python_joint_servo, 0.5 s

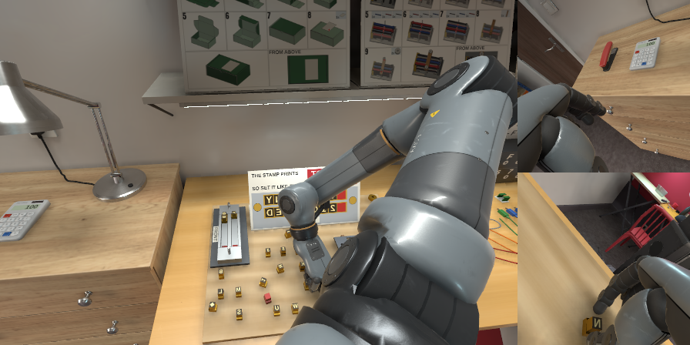R joints 20 116 -73 118 -62 67 21, 185 -398 913, 0 0 -100, -89 45 0, 10, tips 17 28 123, 25 65 125, 6 44 74, -13 40 66. L joints 42 56 -21 124 51 -99 50, 569 208 1183, 0 0 -100, -100 0 0, 96, tips 17 13 122, 29 -106 123, 6 -107 125, -18 -107 121. Torso joints 725. Base. Head -51 38. Camera 104 -68 1493, 50 -61 -61, -78 -63 0
right.servo_j([0.352, 2.027, -1.269, 2.064, -1.086, 1.178, 0.371])
right.gripper.move(0.010)
right.move_thumb(0.017, 0.028, 0.123)
right.move_index(0.025, 0.065, 0.125)
right.move_middle(0.006, 0.044, 0.074)
right.move_ring(-0.013, 0.040, 0.066)
left.servo_j([0.739, 0.980, -0.359, 2.158, 0.890, -1.729, 0.876])
left.gripper.move(0.096)
left.move_thumb(0.017, 0.013, 0.122)
left.move_index(0.029, -0.106, 0.123)
left.move_middle(0.006, -0.107, 0.125)
left.move_ring(-0.018, -0.107, 0.121)
torso.move(0.725)
base.move(0.000, 0.000, 0.000)
head.move(-0.888, 0.656)

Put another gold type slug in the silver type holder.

right.servo_j([0.348, 2.010, -1.269, 2.053, -1.096, 1.172, 0.377])
right.gripper.move(0.008)
right.move_thumb(0.017, 0.031, 0.123)
right.move_index(0.025, 0.063, 0.125)
right.move_middle(0.006, 0.044, 0.075)
head.move(-0.886, 0.656)
